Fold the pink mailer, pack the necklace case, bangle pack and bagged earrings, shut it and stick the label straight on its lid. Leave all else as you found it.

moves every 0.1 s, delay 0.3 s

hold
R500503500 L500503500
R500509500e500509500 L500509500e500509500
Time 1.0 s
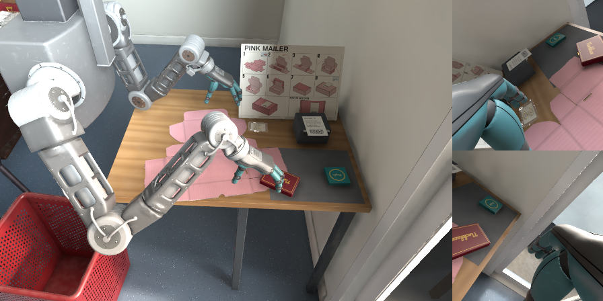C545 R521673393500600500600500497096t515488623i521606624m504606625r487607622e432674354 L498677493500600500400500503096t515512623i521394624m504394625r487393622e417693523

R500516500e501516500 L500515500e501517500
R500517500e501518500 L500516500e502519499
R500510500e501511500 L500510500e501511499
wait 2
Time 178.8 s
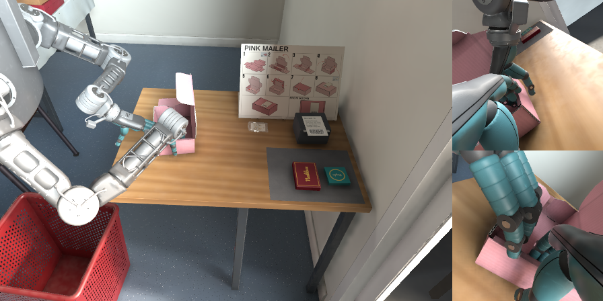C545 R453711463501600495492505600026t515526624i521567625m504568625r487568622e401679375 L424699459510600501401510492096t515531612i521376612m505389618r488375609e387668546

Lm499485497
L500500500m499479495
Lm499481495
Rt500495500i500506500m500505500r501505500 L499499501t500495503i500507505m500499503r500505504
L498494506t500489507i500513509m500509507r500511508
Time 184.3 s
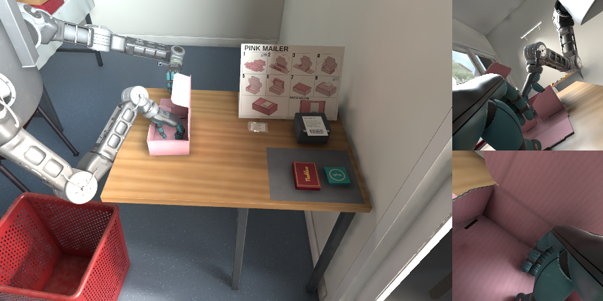C545 R447713485500600502600500507031t512521623i521566624m504568624r488573622e387693403 L440707554505570428495572570030t515476624i521431626m504431626r488430621e361662581

Rt503503501 L503506497
Rt503504501i500502501
hold
Rt503506500i500501500m500501500
hold
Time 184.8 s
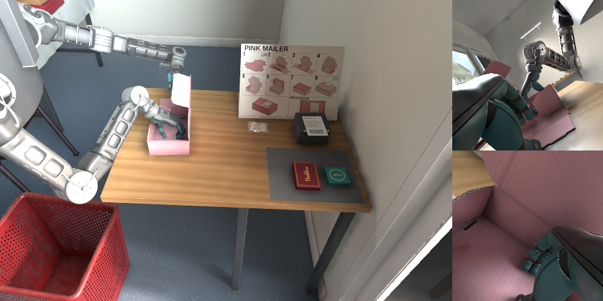C545 R447713485500600502600500507035t512519623i521568625m504570625r488573622e387693403 L442708553504570428496572569030t515476624i521431626m504431626r488430621e364663580

Rt503505500 L498501500
Rt503506500 L498505500499500500500
Rt503508500i500499500m500499500 L498507499
Rt503510500 L498506497
L498504495
L499503491
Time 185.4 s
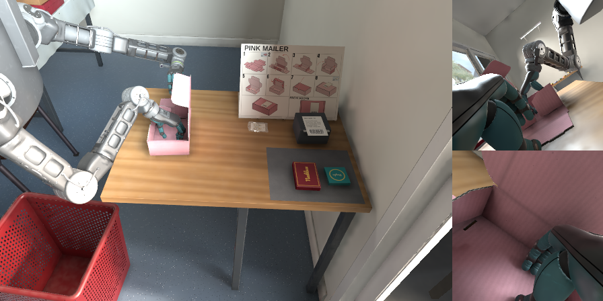C545 R447713485500600502600500507035t512519623i521569625m504571624r488573622e387693403 L442709553505569428496572569030t515476624i521431626m504431626r488430621e364663579

Rt504508500 L499502489500499501500
Rt504507500 L499502488t500504501
Rt504506500i500501500m500501500 L498502487
hold
Rt505505500 L498505489499501500500
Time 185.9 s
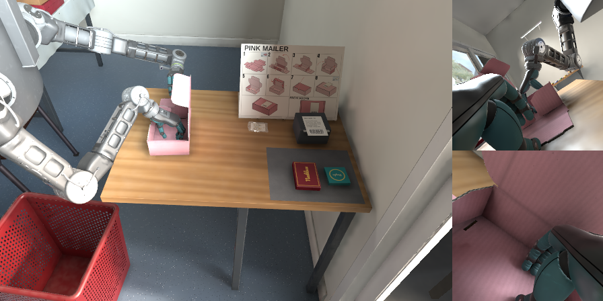C545 R447713485500600502600500507034t511520623i521568625m504570624r488573622e387693403 L442710550505570428495572569029t515475624i521431626m504431626r488430621e363664579

L498505490
Rt505507500i500501500 L498504490
Rt506509500i500500501 Lt499498501
Rt506510500i500499500m500499500 Lt499497500
Lt499496500
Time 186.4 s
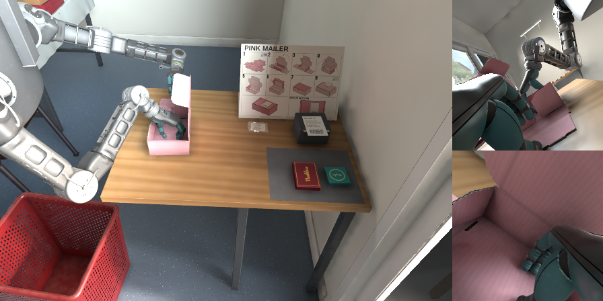C545 R447713486500600502600500507035t510519623i521568624m504570624r488573622e387693403 L442709550505570429495571570033t515479625i521431626m504431626r488430621e362664579

Lt499495500
Rt506508500i500500501 Lt499494500
Rm500501500 L498504488t499494499
Rt505507500i500501500 L498503486t499493499
Rt505506500i500502500
Rm500501501 Lt500490499
L498504488t500488498
